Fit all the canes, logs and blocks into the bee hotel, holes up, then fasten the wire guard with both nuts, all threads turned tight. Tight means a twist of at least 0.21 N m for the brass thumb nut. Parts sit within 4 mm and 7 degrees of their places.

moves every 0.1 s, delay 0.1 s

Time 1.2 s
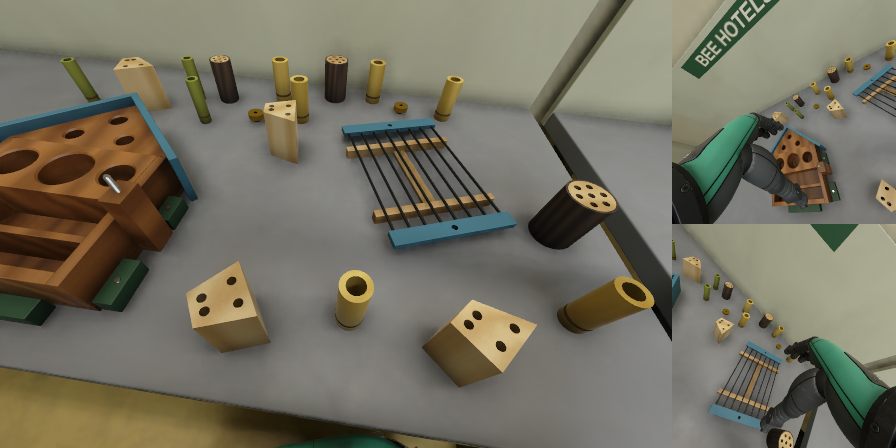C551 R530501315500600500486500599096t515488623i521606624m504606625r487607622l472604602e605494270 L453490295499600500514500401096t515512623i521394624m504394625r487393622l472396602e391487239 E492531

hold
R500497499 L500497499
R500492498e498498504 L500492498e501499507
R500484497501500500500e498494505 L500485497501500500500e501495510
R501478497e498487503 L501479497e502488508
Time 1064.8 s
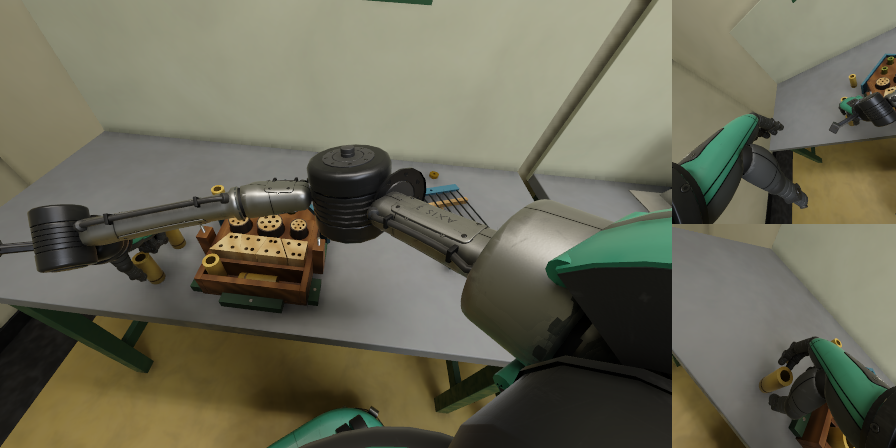C547 R413609324496600500476499597048t515516624i524580625m506579625r490541560l478540553e506551313 L384525275500600500531500405096t515512623i521394624m504394625r487393622l472396602e381525182 E472543

Rr500498503l500500503
Rr500499503l500500503
Rl500500502
Rr500501503l501499502
Rr500501502
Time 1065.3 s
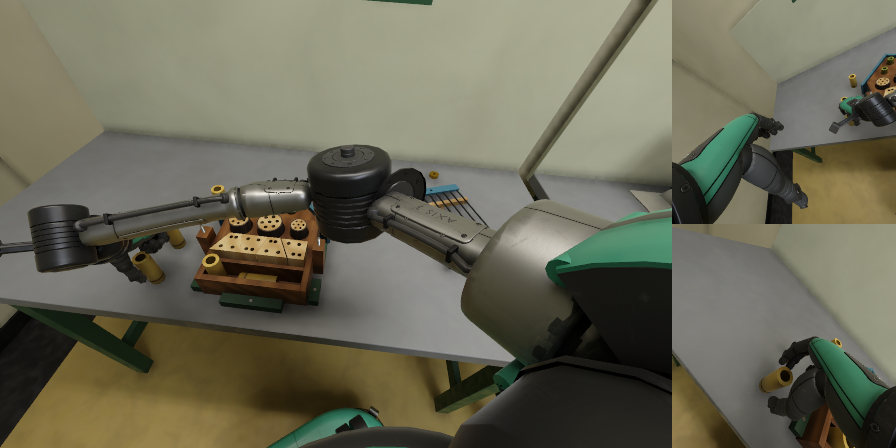C547 R413609324496600500476499597051t515514624i524580625m506580625r490539564l478540559e506551313 L384525275500600500531500405096t515512623i521394624m504394625r487393622l472396602e381525182 E472543

hold
R500498500
R501492500
R501483500
R501469500500500499500
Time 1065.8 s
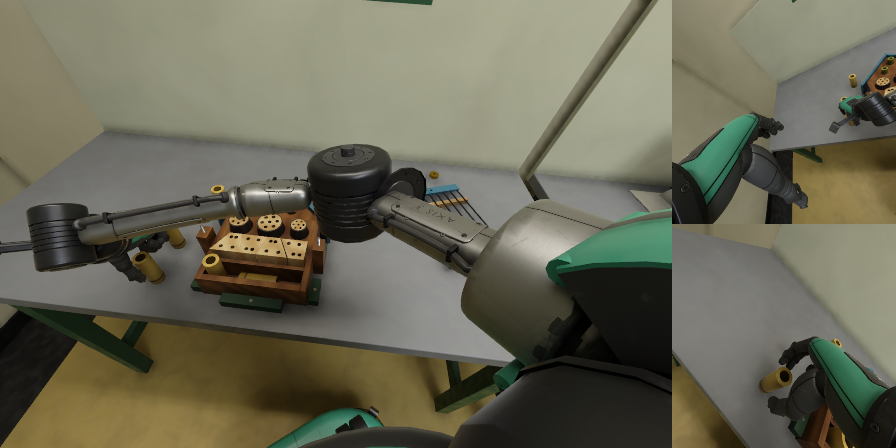C547 R413608324496600500476499597051t515514624i524580625m506580625r490540566l479539559e506550314 L384525275500600500531500405096t515512623i521394624m504394625r487393622l472396602e381525182 E472543

R501459499
R501456499500500498500e497478504
R500462500500500497500e494478501
R499472500500500497500e494481499
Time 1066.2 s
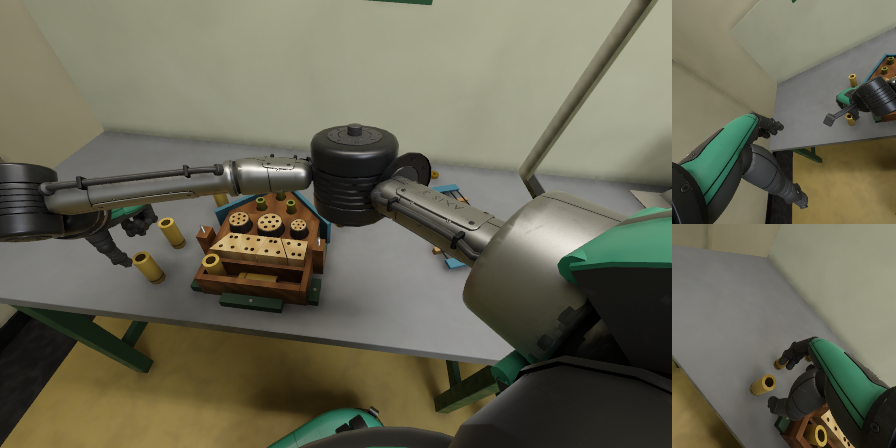C548 R414593324497600500476499597051t515514624i524580625m506580625r490540566l479539559e506544315 L384525275500600500531500405096t515512623i521394624m504394625r487393622l472396602e381525182 E472543

R500483500e497486500
R500492500500500499500
hold
R500499500
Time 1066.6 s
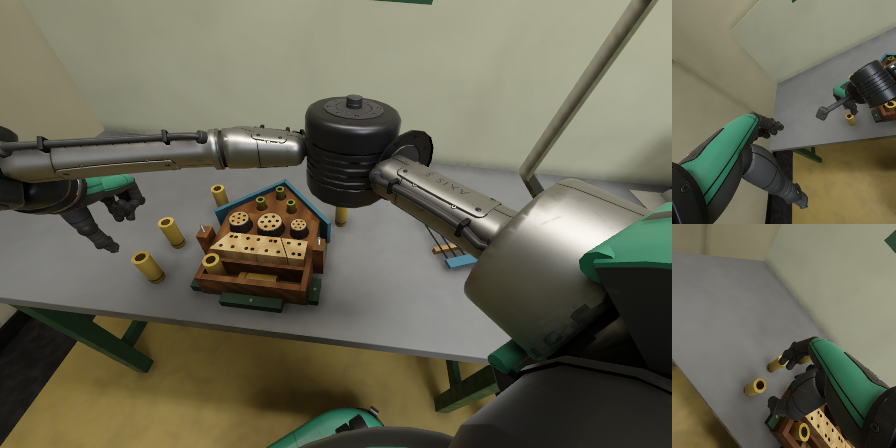C548 R414585324500600500476500597051t515514624i524580625m506580625r490540566l479539559e504538315 L384525275500600500531500405096t515512623i521394624m504394625r487393622l472396602e381525182 E472543

hold
R500501499t500503500i500497500m500498500
R499507500i500499500m500499500
R498514500t501507500i500497500m500497500r500500499l500500499
R498523500t500501500i500499500m500500501r499500500l500500501
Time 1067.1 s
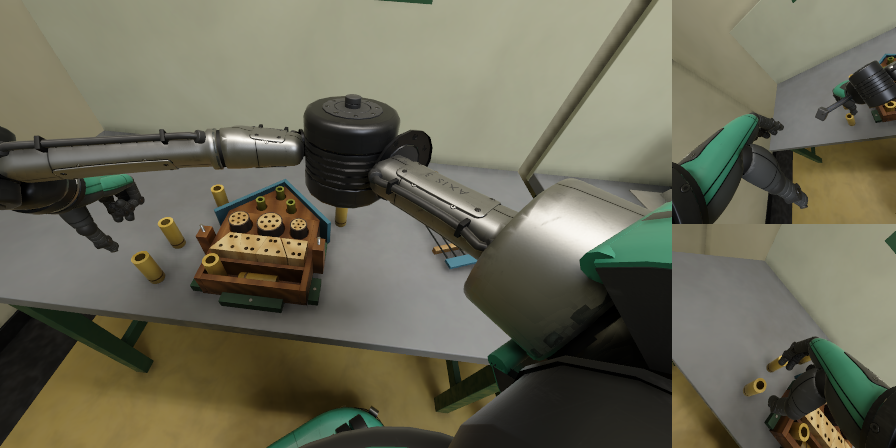C548 R413586324500600500476500597048t515515624i523579625m506579625r490540566l479539559e504538315 L384525275500600500531500405096t515512623i521394624m504394625r487393622l472396602e381525182 E472543

R498527500t500504500i500497500m500498500l500500499
R499523500t500499500i500498500r500500501l500500501
R500514500t500503500l501500500
R501506500t500499500
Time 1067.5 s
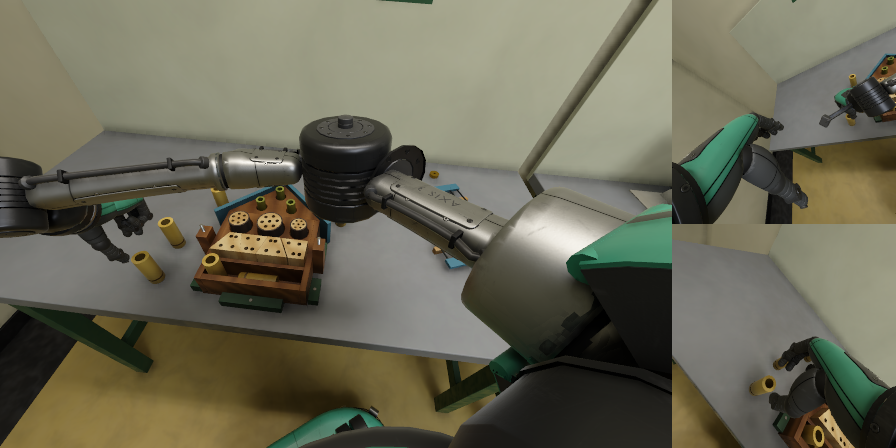C548 R413595324500600500476500597043t515519624i523576625m506577625r490540566l478539559e503543314 L384525275500600500531500405096t515512623i521394624m504394625r487393622l472396602e381525182 E472543

R501503500
R500501500
Rt500499500
hold
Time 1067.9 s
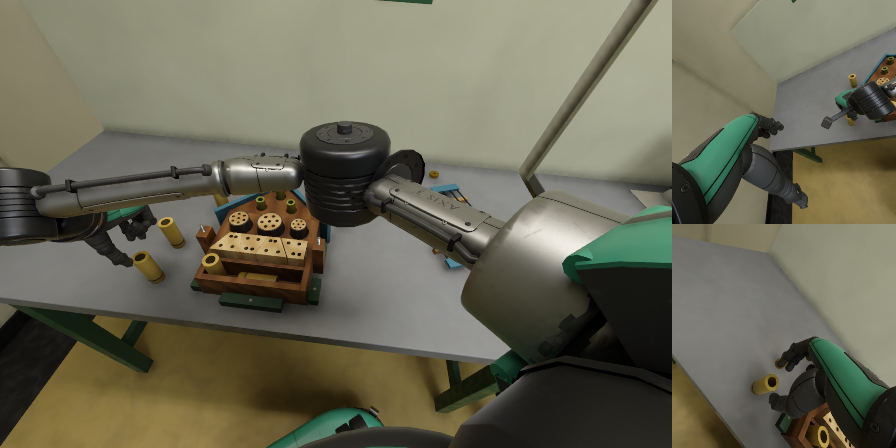C548 R413597324500600500476500597043t515518624i523576625m506576625r490540566l479539560e504544314 L384525275500600500531500405096t515512623i521394624m504394625r487393622l472396602e381525182 E472543

hold
R500505501499500500500t500502500i500499500
R499511501t500506500i500497500m500497500r500500498l500500499
R499516501t500503500i500496500m500496500r500501500l499500500
R500517500t500503500i500498500m500498500e499504498
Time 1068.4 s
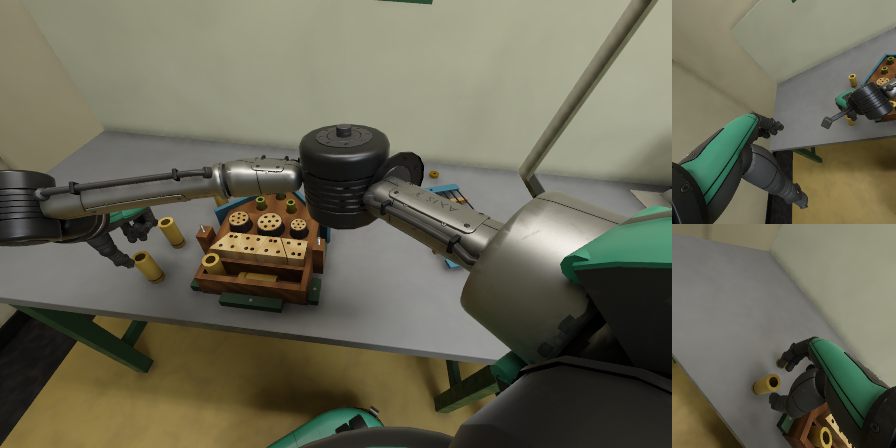C548 R412599325500600499476501597040t515520624i523575625m506576625r490540566l479539559e503545313 L384525275500600500531500405096t515512623i521394624m504394625r487393622l472396602e381525182 E472543

R500514500i500498500m500499500r500500501l500500501
R500508500m500499500l501500500
R500504500t500507498i500496499m500496499r500500498l501500499
Rt500501500i501500500m501500500r499500500l501500500
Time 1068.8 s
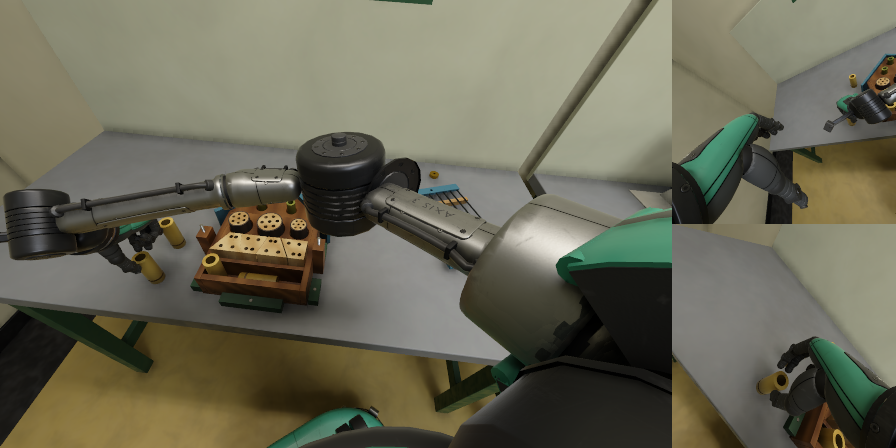C548 R412605325500600499476501597035t515522624i523572625m506573625r490540566l479539560e503547312 L384525275500600500531500405096t515512623i521394624m504394625r487393622l472396602e381525182 E472543

Rt500505500i500498500m500498500r500500499l500500499
Rt500498501i500500501m500499501r500500501l500500501
Rt500503500i500496500m500496500
Ri500496500m500496500
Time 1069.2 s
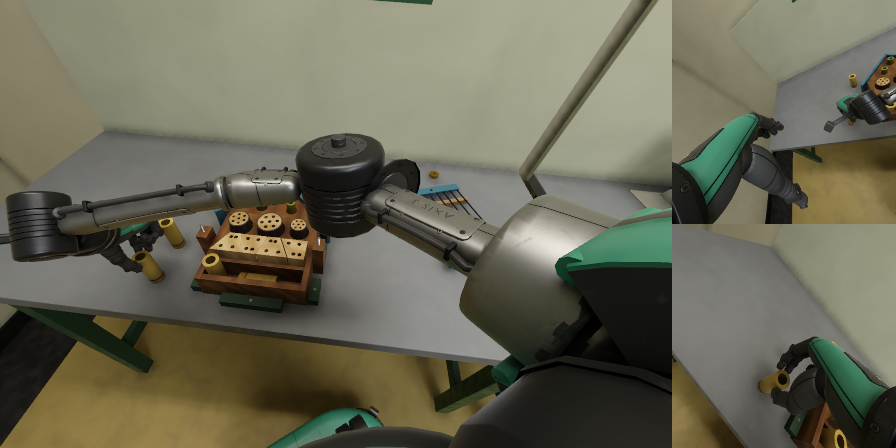C548 R412606325500600499476501597029t515526624i524570625m506571625r490540565l479539559e503547312 L384525275500600500531500405096t515512623i521394624m504394625r487393622l472396602e381525182 E472543

Rt500501500i500499500m500499500
Rt500506499i499497499m500498499r500500499l500500499
Rt501512497i499495498m500496498r500500497l500500497
Rt501514496i499494498m500494498l501500497
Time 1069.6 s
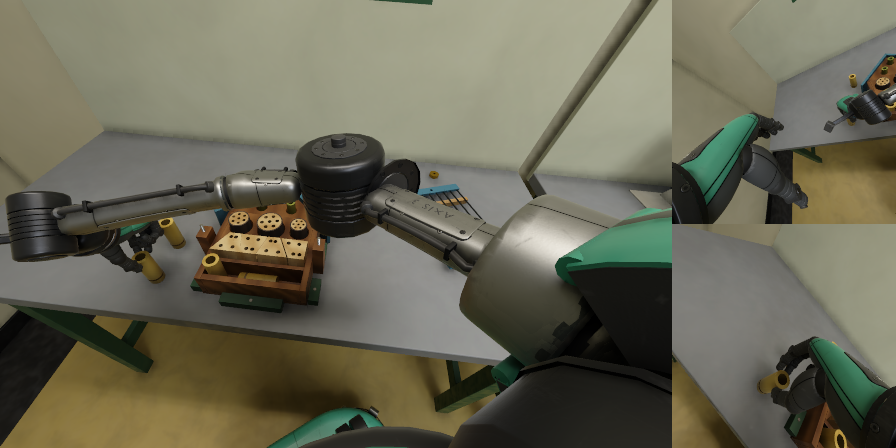C548 R412605325500600499476501597026t515527624i524567625m506568625r490540566l479539560e503547312 L384525275500600500531500405096t515512623i521394624m504394625r487393622l472396602e381525182 E472543

Ri499494499r500500497
Rr500500497l501501497
Ri499493498m499494498
Rt500511497r500500497l500500498
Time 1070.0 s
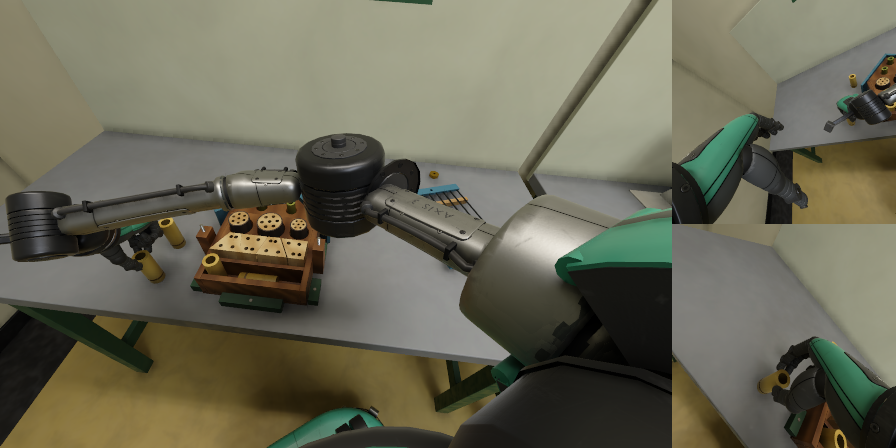C548 R412605325500600499476501597023t516530624i523567625m506568625r490540562l479539556e503547312 L384525275500600500531500405096t515512623i521394624m504394625r487393622l472396602e381525182 E472543

Rr500500497l500500498
hold
Ri500494499r500501497l500501498
hold
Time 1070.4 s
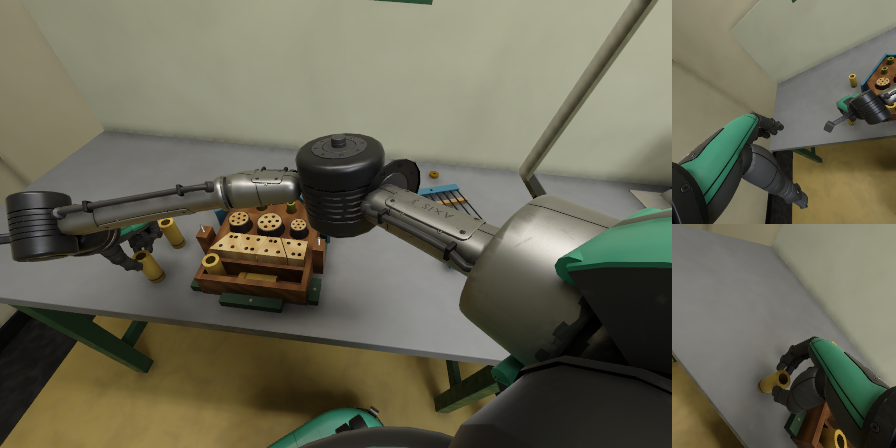C548 R412605325500600499476501597023t515529624i523566625m505568625r490540559l479540553e503547312 L384525275500600500531500405096t515512623i521394624m504394625r487393622l472396602e381525182 E472543

R501499500
R501493500r499501499l500501499
R500485500
R500471500
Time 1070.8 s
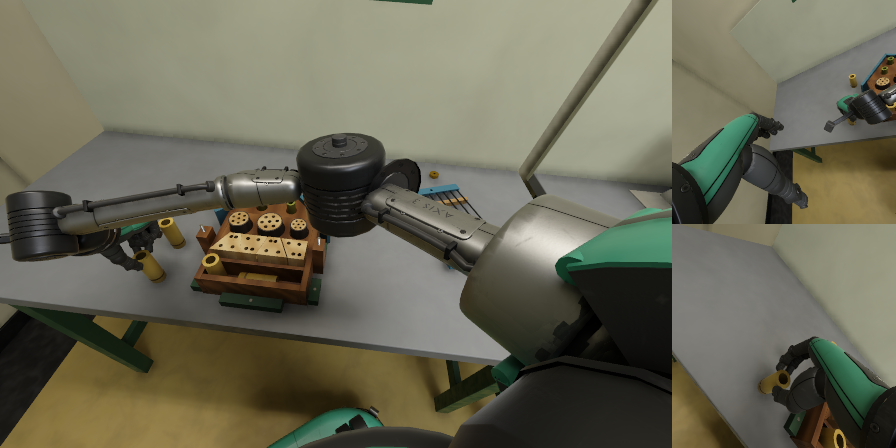C548 R412605325500600499476501597022t515529624i524566625m505568625r490541557l478541552e503547313 L384525275500600500531500405096t515512623i521394624m504394625r487393622l472396602e381525182 E472543

R501457500r500502499
R505444500e504474508
R512440499e511466512
R532453497e526468520
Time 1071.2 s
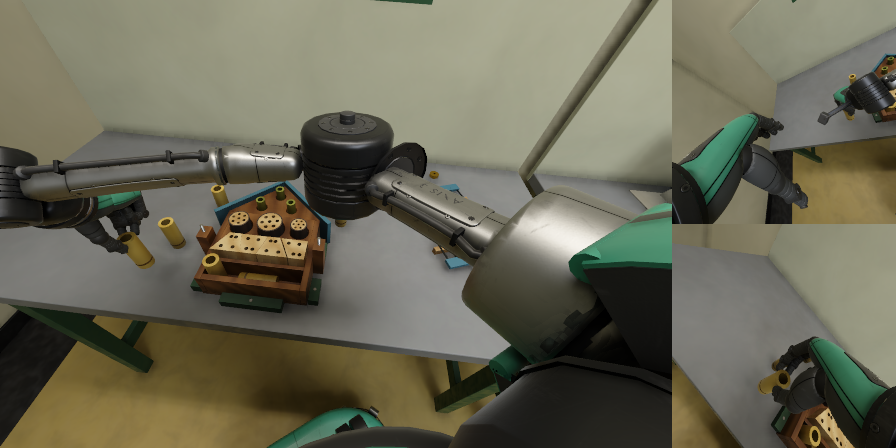C548 R413589325500600500476500597022t515529624i524566625m505568625r490543556l478542551e504540315 L384525275500600500531500405096t515512623i521394624m504394625r487393622l472396602e381525182 E472543

R552472496e544481527
R566489496e555494528
R569498496e558501524
R567502496e558503518
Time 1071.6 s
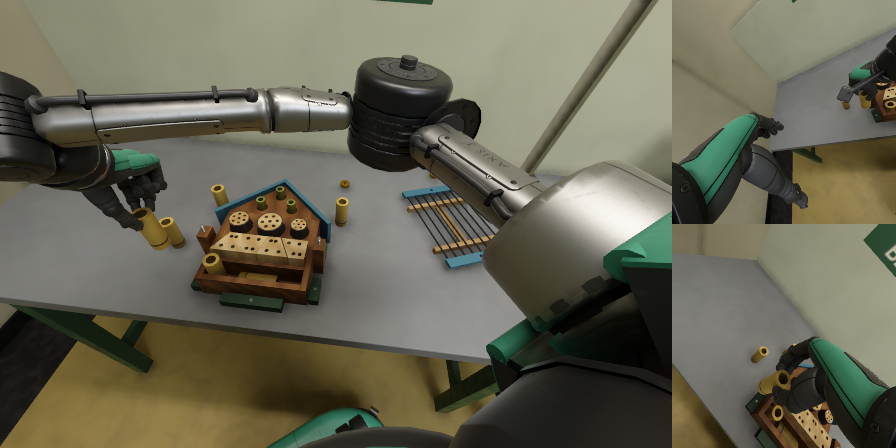C548 R431575323499600500476500597022t515529624i524566625m505568625r490543556l478542551e519531324 L384525275500600500531500405096t515512623i521394624m504394625r487393622l472396602e381525182 E472543

R563505495e555504512
R553510495
R541516496
R524516498
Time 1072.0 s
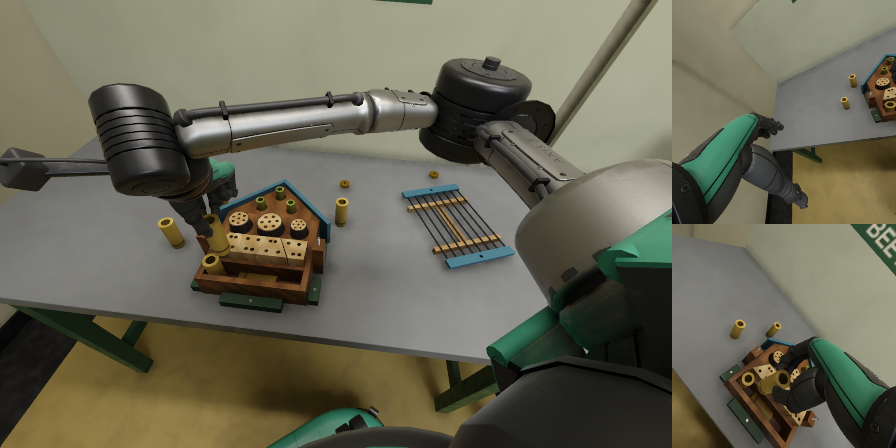C548 R456577322499600500476500597022t515529624i524566625m505568625r490543556l478542551e541533330 L384525275500600500531500405096t515512623i521394624m504394625r487393622l472396602e381525182 E472543

R510512500
R502508500500500499500
R500505500
hold
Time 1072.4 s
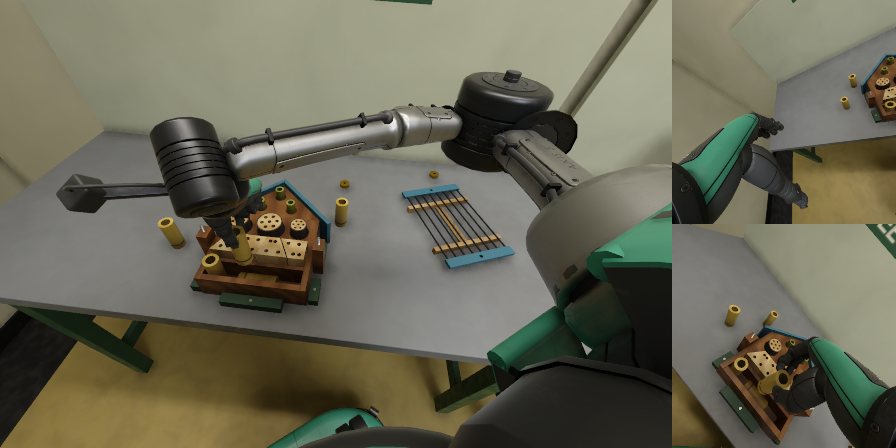C548 R462582321500600499476501597022t515529624i524566625m505568625r490543556l478542551e547536330 L384525275500600500531500405096t515512623i521394624m504394625r487393622l472396602e381525182 E472543

R501500500
R501500500
hold
hold
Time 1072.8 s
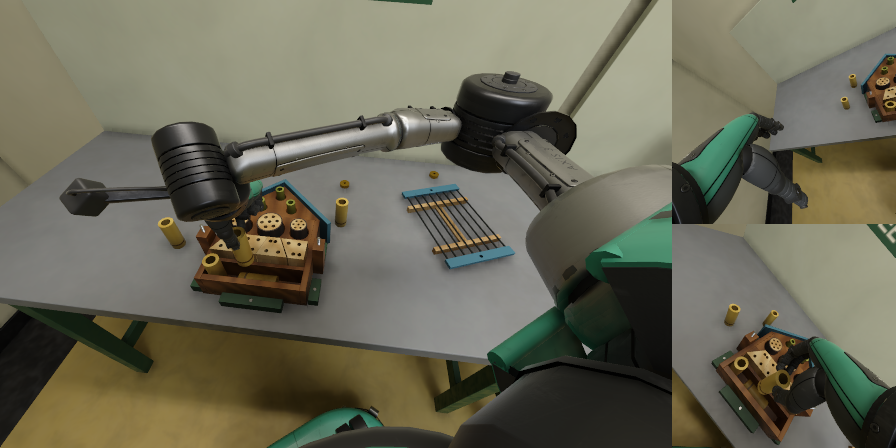C548 R462583321500600499476501597022t515529624i524566625m505568625r490543556l478542551e547536330 L384525275500600500531500405096t515512623i521394624m504394625r487393622l472396602e381525182 E472543

hold
R500502499500500501500
R500504498501500503500
R500508498
R500511499i498494498m501494498
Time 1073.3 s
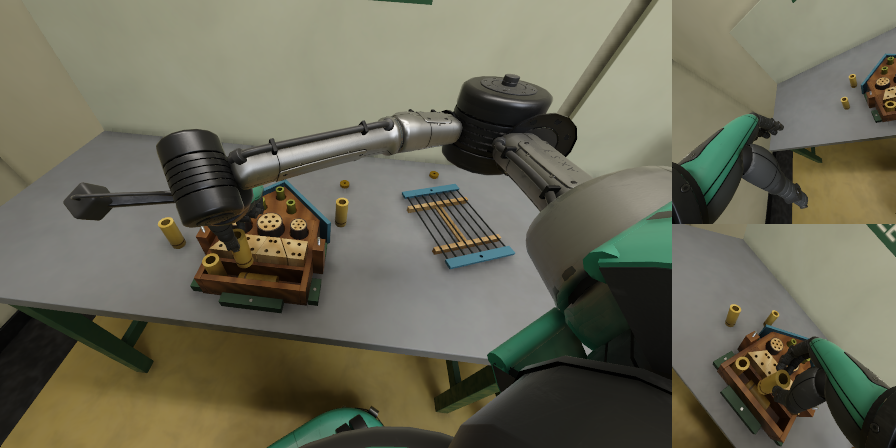C548 R462584321498600500476499597022t515529624i524566625m505568625r490543556l478542551e548536330 L384525275500600500531500405096t515512623i521394624m504394625r487393622l472396602e381525182 E472543

R498513500
R496511500
R497507500
R498504500
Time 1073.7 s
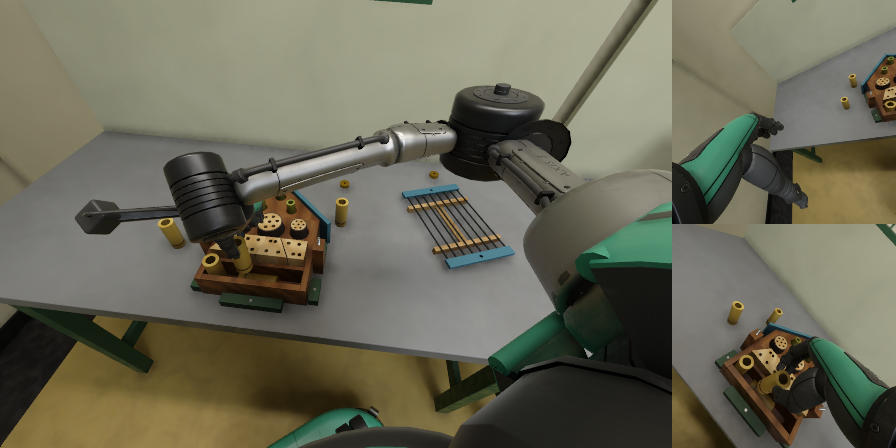C548 R461589321498600500476499597023t515529624i523566625m506568625r490543556l478542551e547539330 L384525275500600500531500405096t515512623i521394624m504394625r487393622l472396602e381525182 E472543

R499502500
R500501500
hold
R500500500
hold
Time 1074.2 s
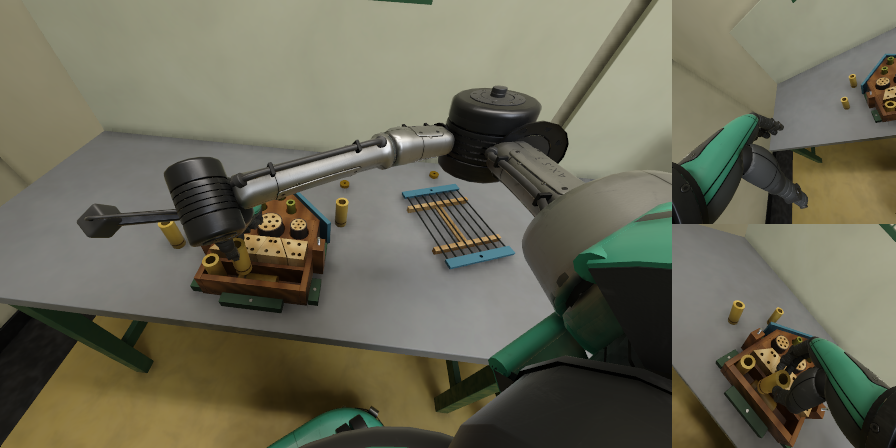C548 R461590321498600500476499597023t515529624i523566625m506568625r490543556l478542551e547539330 L384525275500600500531500405096t515512623i521394624m504394625r487393622l472396602e381525182 E472543

hold
R500501500499500499500
R500503500499500498500
R500505500
R500507500
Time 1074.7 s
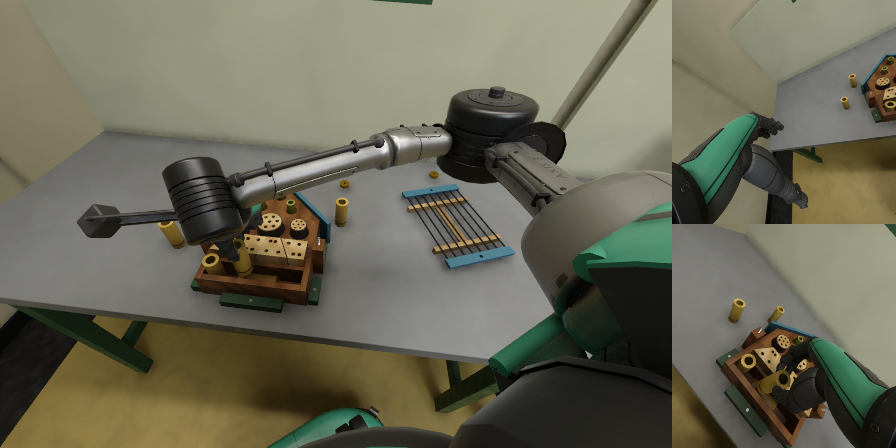C548 R461590321499600499476500597023t515529624i523566625m506568625r490543556l478542551e546540330 L384525275500600500531500405096t515512623i521394624m504394625r487393622l472396602e381525182 E472543

R500508500e499500500
R500507500
R500504500
hold
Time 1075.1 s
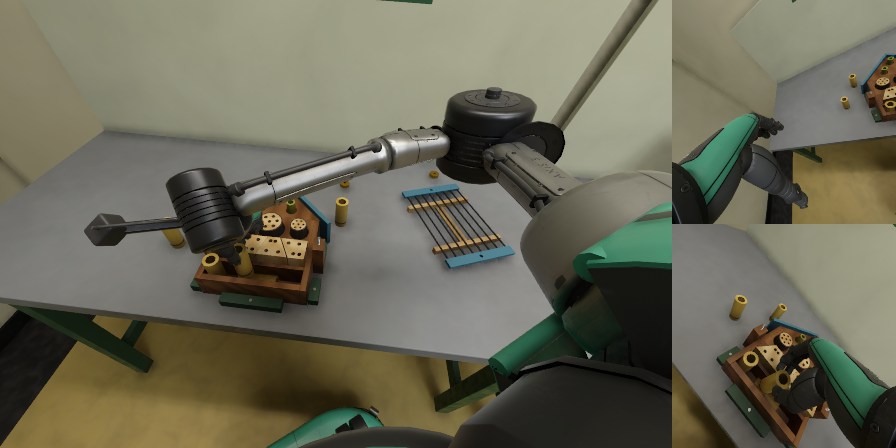C548 R461593321499600499476500597023t515529624i523566625m506568625r490543556l478542551e546540330 L384525275500600500531500405096t515512623i521394624m504394625r487393622l472396602e381525182 E472543

hold
hold
R501504500
R501508500
R501514500
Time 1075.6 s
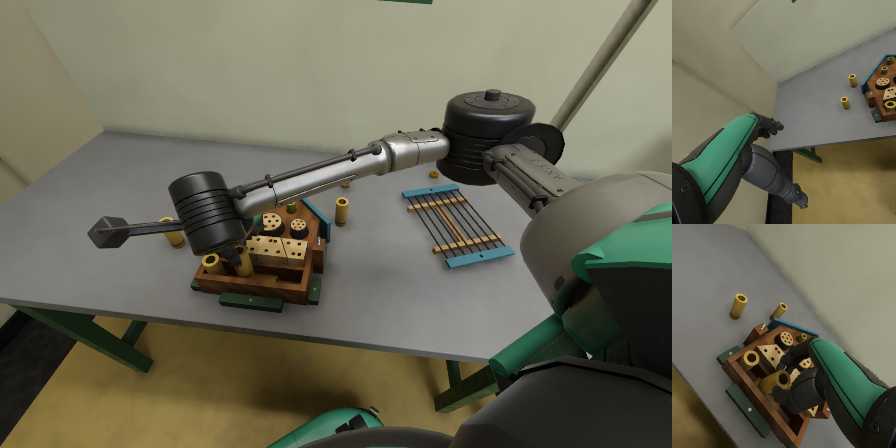C548 R461595321500600499476501597023t515529624i523566625m506568625r490543556l478542551e546540330 L384525275500600500531500405096t515512623i521394624m504394625r487393622l472396602e381525182 E472543

R500515501
R500512500
hold
Ri500498500m500492498
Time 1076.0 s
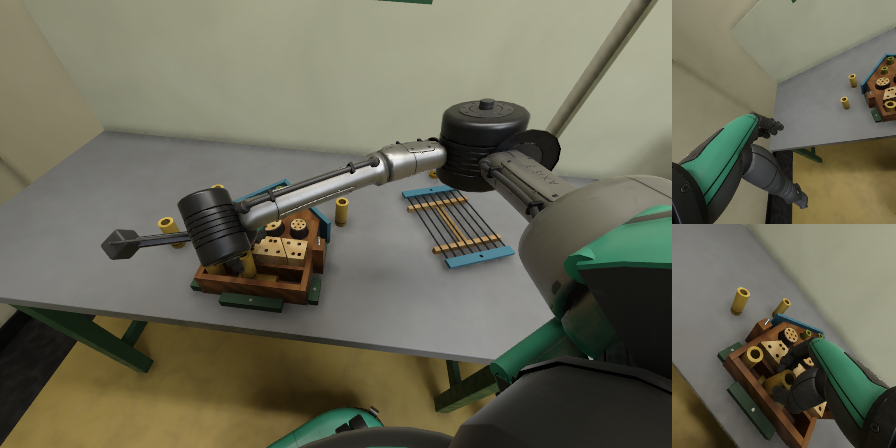C548 R461599321499600499476500597021t515530624i523563624m507568625r490543556l478542551e546543329 L384525275500600500531500405096t515512623i521394624m504394625r487393622l472396602e381525182 E472543

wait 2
R500495500
R500489500
R500481500t500509498i500499500m499493498
R501478500t500506499i500501500m499494498
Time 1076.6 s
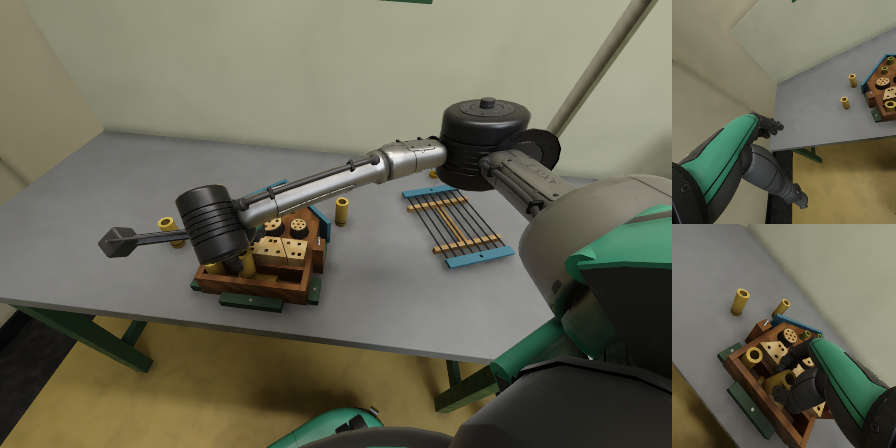C548 R461597321499600499476500597021t515530623i523564624m507568625r490543556l478542551e546542329 L384525275500600500531500405096t515512623i521394624m504394625r487393622l472396602e381525182 E472543

R500481500e499489501
R500489499
R500494499t500504499i500499500
R500497500t499503499m500495498r500499501
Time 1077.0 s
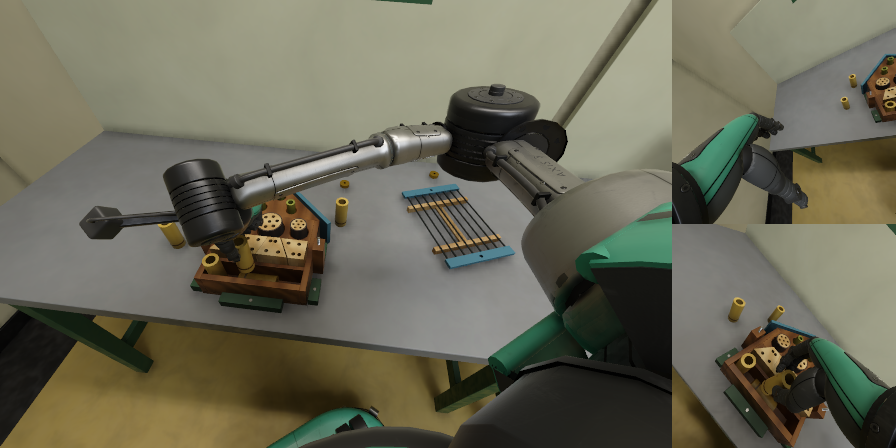C548 R461591321499600500476500597022t515530624i523565625m506569625r490543556l478542551e546539330 L384525275500600500531500405096t515512623i521394624m504394625r487393622l472396602e381525182 E472543

Rr500499502l501499501
R500499500m500496499
Rt500505499l500499501
hold
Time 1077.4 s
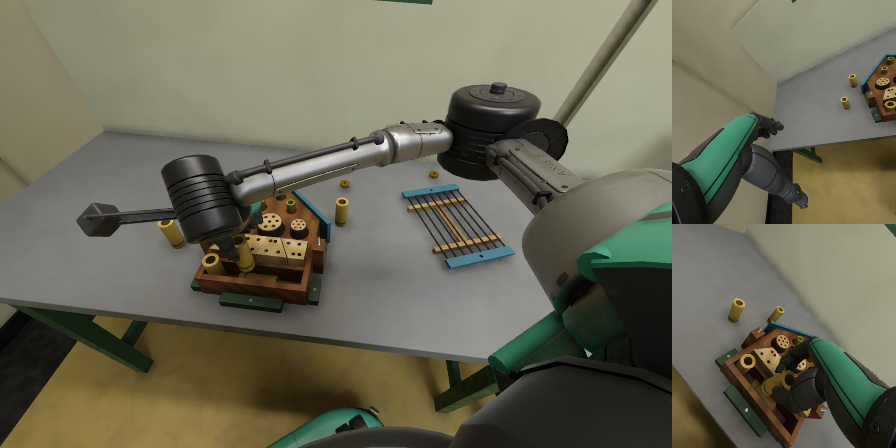C548 R461590321499600499476500597022t515528624i523564625m506568625r490542557l479541552e546539330 L384525275500600500531500405096t515512623i521394624m504394625r487393622l472396602e381525182 E472543

hold
R500492500
R499483501
R492470505
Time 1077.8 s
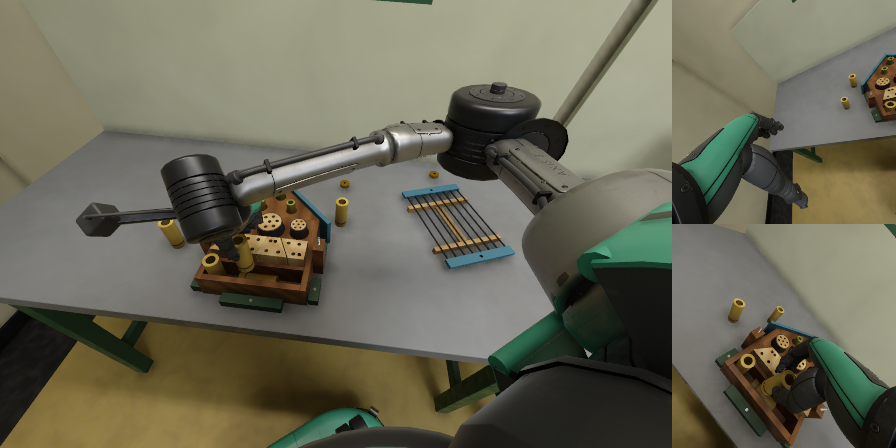C548 R461589321499600499476501597022t515529624i523564625m506568625r490542558l478540552e546538330 L384525275500600500531500405096t515512623i521394624m504394625r487393622l472396602e381525182 E472543

R482464510
R466471519
R452485525e463489496
R442495522r500500501l501500501
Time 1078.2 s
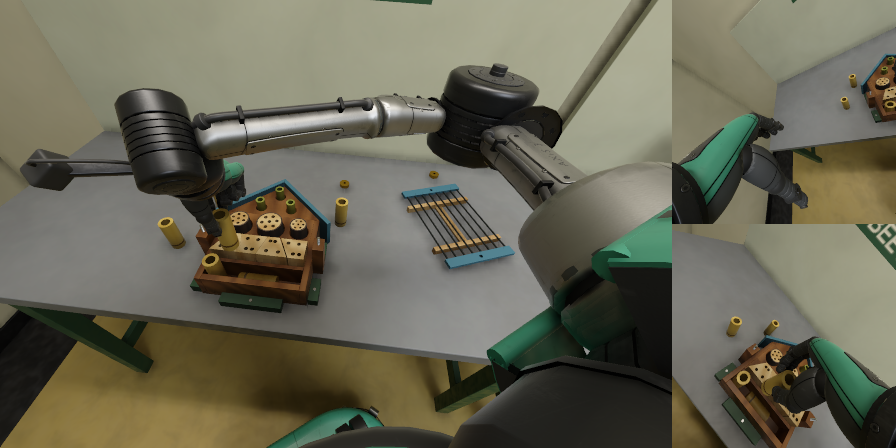C548 R453577325499600499476500597022t515529624i523564625m506568625r490542558l478540552e540534330 L384525275500600500531500405096t515512623i521394624m504394625r487393622l472396602e381525182 E472543

R438498513500500501500t500506499i500499500m500495498l501501500
R437500499t500507499i500498500m500494498r500500499
R439503487t500508498m500493498r500501498l500501499e444499475
R446515481t500509498i500498499l500501499e449503472
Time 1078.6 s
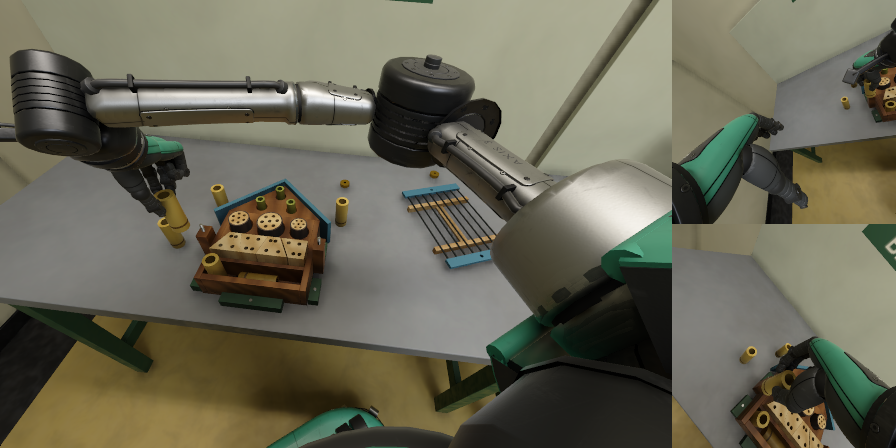C548 R430575331500600498476502597022t515529624i523563625m506568625r490542558l479541553e520532324 L384525275500600500531500405096t515512623i521394624m504394625r487393622l472396602e381525182 E472543

R456529482i500498499l500500499e459511473
R474546489t500507498m500494498r500500499l500500499e476521482
R490555496i500499500e491526491
R499552500t500506498e499525496
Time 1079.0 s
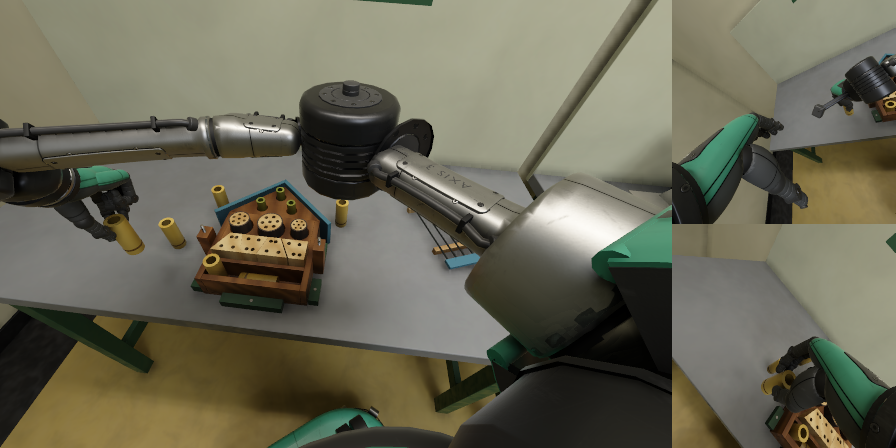C547 R412586324500600499476501597021t515530624i524563624m506568625r490543557l478542551e503536315 L384525275500600500531500405096t515512623i521394624m504394625r487393622l472396602e381525183 E472543

R501541500t500506499e501523496
R501527499500500501500l501500501e501520497
R500515499t500504499i500501500m500495498r500500501e501515498
R500507500m500496499r500499502l501499502e501508499
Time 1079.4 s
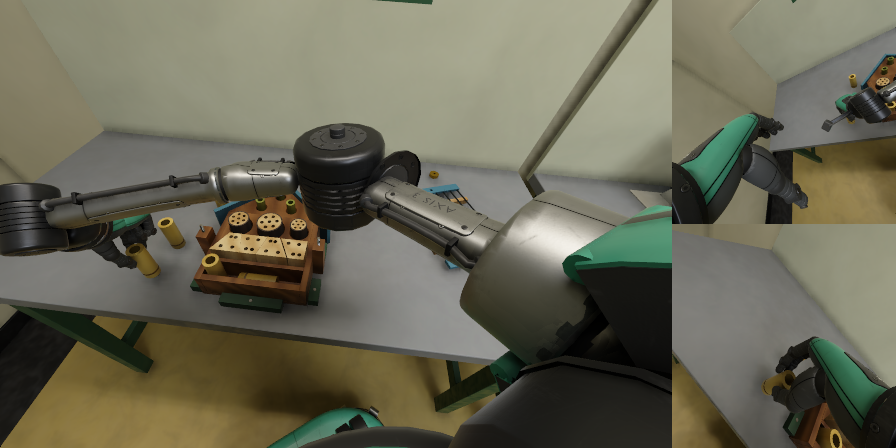C548 R411603324499600499476501597021t515529624i524562625m507568625r490543556l478542551e502545312 L384525275500600500531500405096t515512623i521394624m504394625r487393622l472396602e381525182 E472543

R500504500t500503499r500499502
Rr500499502l500499502
hold
Rr500500501
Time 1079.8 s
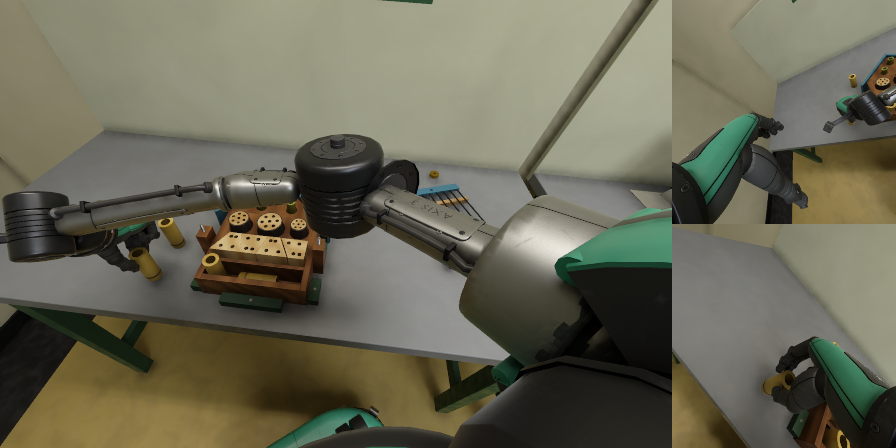C548 R411605324499600499476501597022t515528624i524564625m507568625r490542559l479541553e503547312 L384525275500600500531500405096t515512623i521394624m504394625r487393622l472396602e381525182 E472543

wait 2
R501502500501500499500
R500505500
R500506499501500499500
R500505500
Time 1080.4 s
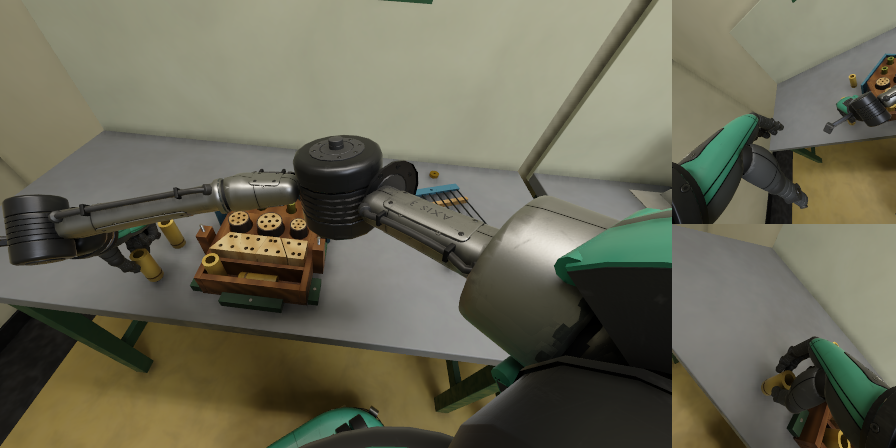C548 R411606324499600500476500597022t516528624i524564625m507568625r490542560l478540554e502547312 L384525275500600500531500405096t515512623i521394624m504394625r487393622l472396602e381525182 E472543

R500503500
R500502500
R500500500501500500500
R501500500
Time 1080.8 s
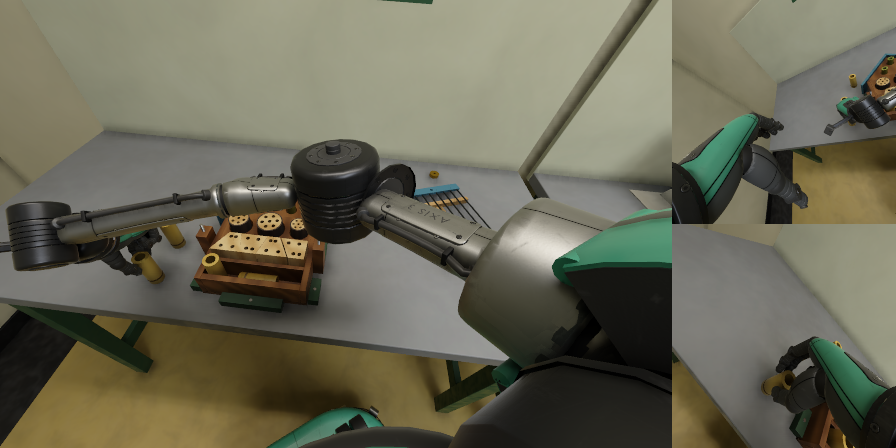C548 R411608324500600500476500597022t516528624i524564625m507568625r490542560l478540554e502548311 L384525275500600500531500405096t515512623i521394624m504394625r487393622l472396602e381525182 E472543

hold
hold
Rm500497499
Rt500501500m500499500
Rt500499500m500501500
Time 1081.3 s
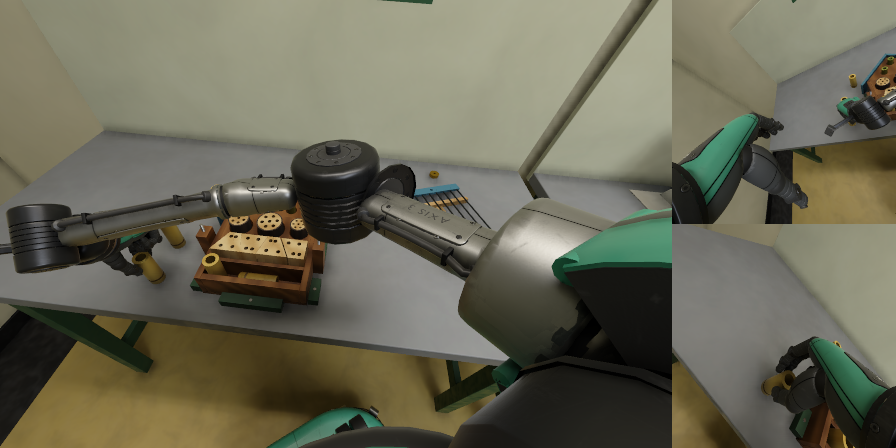C548 R411608324500600501476499597022t516528624i524564625m507568625r490542560l478540554e502548311 L384525275500600500531500405096t515512623i521394624m504394625r487393622l472396602e381525182 E472543

Rt500498500i500502500m500501500
Rt500498500i500503500m500502500
Rt500497500i500504500m500503500
Rt500494500i500506500m500506500r500500501l500500501
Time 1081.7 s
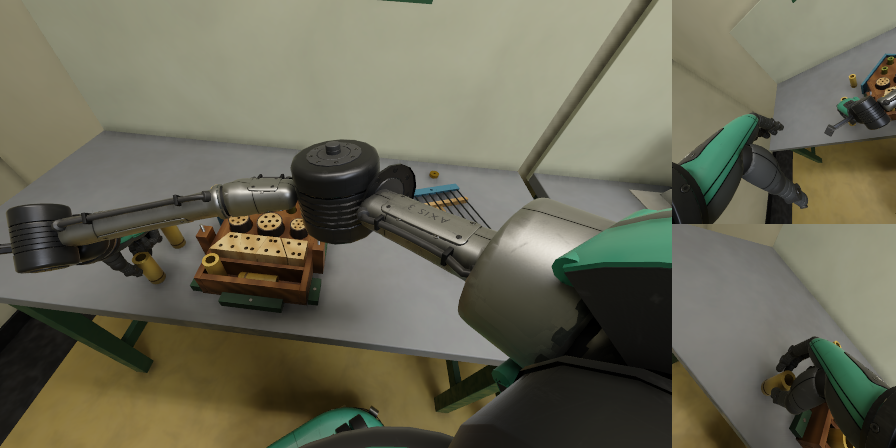C548 R411608324500600501476499597027t515526624i524566625m507570625r490542560l478540554e502548311 L384525275500600500531500405096t515512623i521394624m504394625r487393622l472396602e381525182 E472543

Rt500489500i500512501m500510500r500499503l500500502
Rt500490500i500511501r500499505l500500503
Rt500493500i500508500
hold
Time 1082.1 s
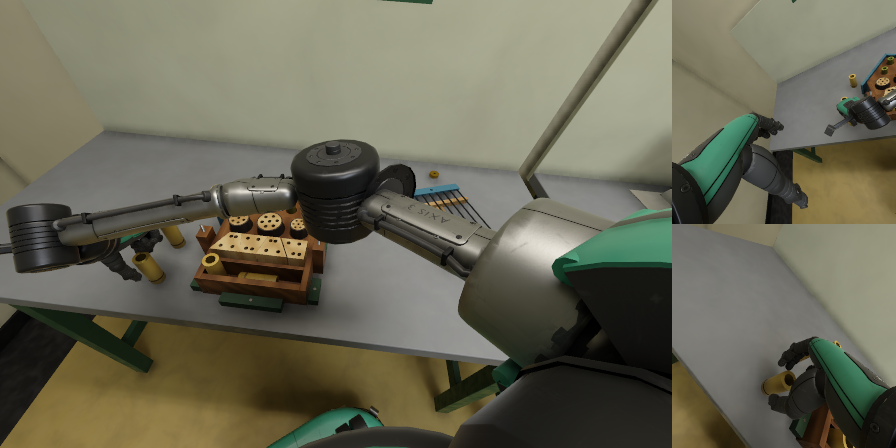C548 R411608324500600501476499597048t515516624i524578626m507580626r490541563l478540557e502548311 L384525275500600500531500405096t515512623i521394624m504394625r487393622l472396602e381525182 E472543

Rr500500502l500500502
Ri500501500
hold
Rl501499501
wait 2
R500492500
R500483500
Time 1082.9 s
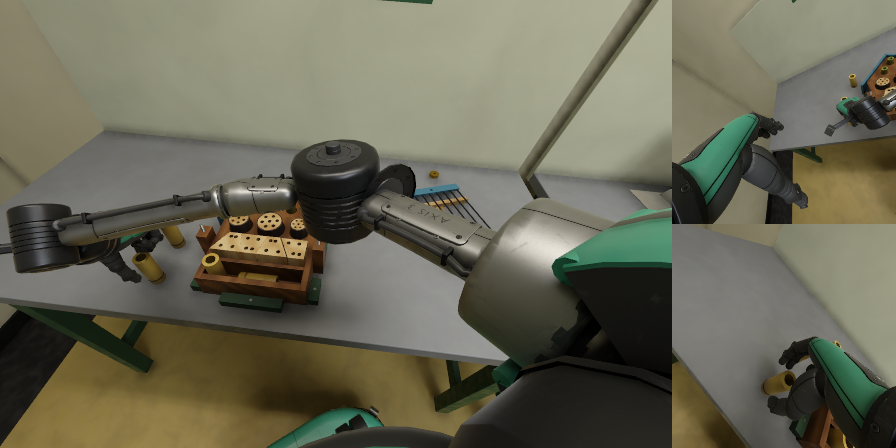C548 R411608324500600501476499597051t515514624i524580625m507581626r490541566l479539559e502548311 L384525275500600500531500405096t515512623i521394624m504394625r487393622l472396602e381525182 E472543

R500468500
R500459499499500500500
R500456499
R500462499e499480503
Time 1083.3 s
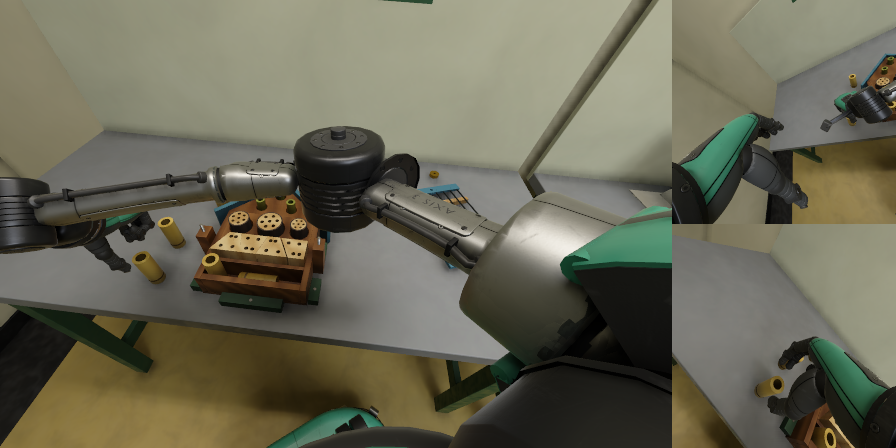C548 R411597324500600501476499597052t515514624i524580625m507581626r490541566l479539559e502544313 L384525275500600500531500405096t515512623i521394624m504394625r487393622l472396602e381525182 E472543

R500472500499500499500
R500482500
hold
hold
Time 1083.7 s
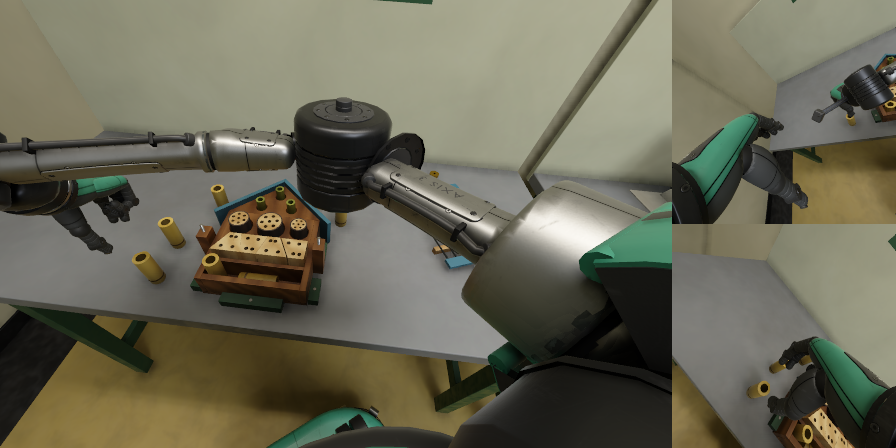C548 R411585324500600500476500597052t515514624i524580625m507581626r490541566l479539559e502538313 L384525275500600500531500405096t515512623i521394624m504394625r487393622l472396602e381525182 E472543

R500500500
hold
R501500500t500503500i500497500m499497500
R502506501i500499500m499498499
R504514501t500507499i500497500m500496499r500500498l500500499
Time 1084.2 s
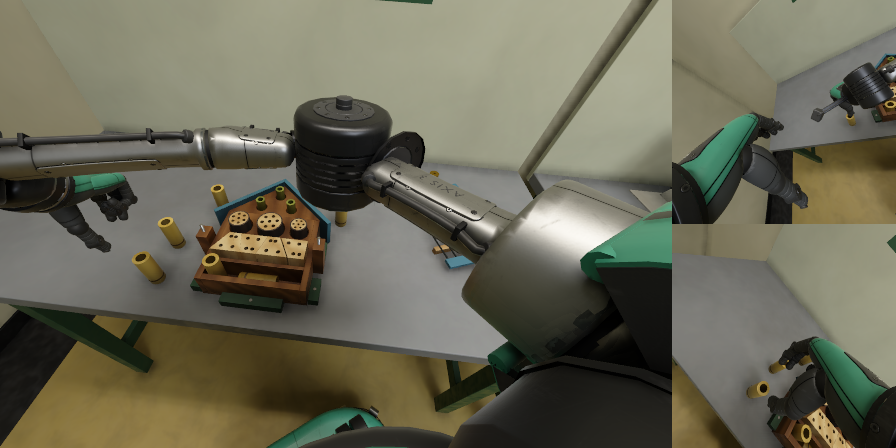C548 R411584324501600500476500597049t515515624i524579625m506579626r490541566l479539559e502538313 L384525275500600500531500405096t515512623i521394624m504394625r487393622l472396602e381525182 E472543

R504524501500500501500t499500500i500500501m500499500r500499500l500499500
R503528501t500504500i500497500m500498500r500500499l500500499
R502524501t500499500i500498500r500500501l500500501
R501514501t500503500
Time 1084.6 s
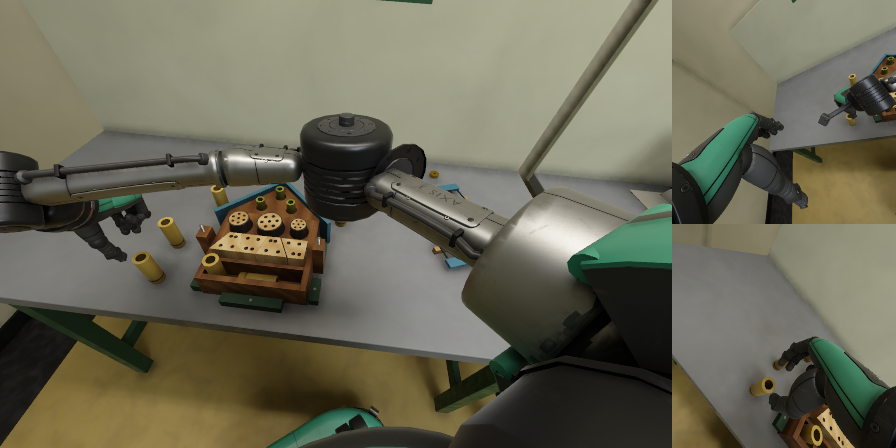C548 R412594324500600500476500597043t515519624i524577625m506577625r490540565l479539559e504542314 L384525275500600500531500405096t515512623i521394624m504394625r487393622l472396602e381525182 E472543

R501506500t500498500
R501503500
hold
R500501500
